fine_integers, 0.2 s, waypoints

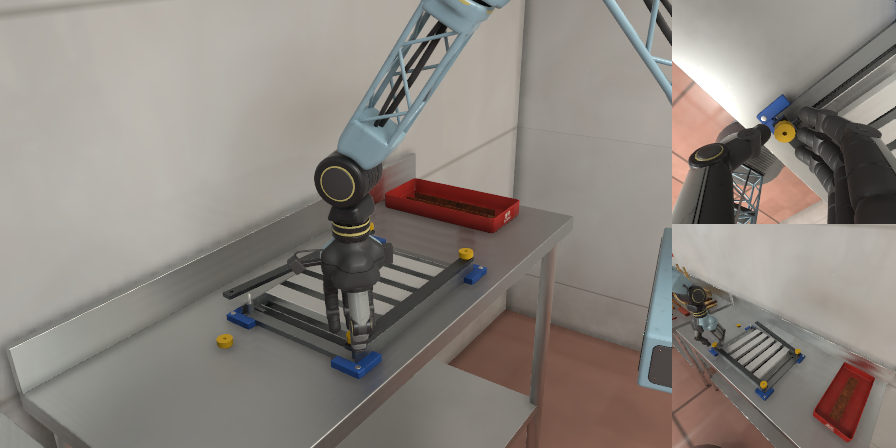R 604 183 69, 2 -3 -100, 60 -80 4, 35, tips 0 -30 176, 30 27 178, 0 29 178, -30 28 178. Camera 169 1003 665, 45 -80 -40, -88 -47 -5
60366,18260,6921,29449,9793,146,3541,0,-3012,17579,3034,2742,17769,0,2859,17830,-3034,2775,17765

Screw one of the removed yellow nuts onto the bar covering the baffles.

60245,18223,6945,23158,20879,345,3522,0,-2994,17585,3034,2720,17755,0,2840,17833,-3034,2714,17752
